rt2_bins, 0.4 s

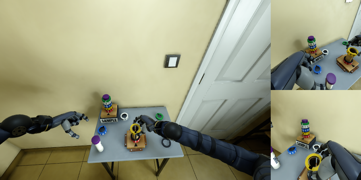R 443 -26 143, 0 60 -80, 98 17 12, 35, tips 15 12 124, 15 79 125, 6 45 62, -10 43 56, -22 42 51. L 421 242 216, -10 -49 -87, -98 20 0, 51, tips 15 -2 124, 15 -92 125, 6 -44 74, -10 -40 66, -22 -39 59. Base. Camera 135 -5 685, 76 -4 -64, -6 -100 0

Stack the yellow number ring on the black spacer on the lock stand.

0 129 128 125 129 137 127 202 128 128 128 128 128 128 128 128 128 128 128 128 128 128 128 128 128 128 128 128 128 120 128 128 128 128 128 128 128 128 128 128 128 128 128 128 128 128 128 128
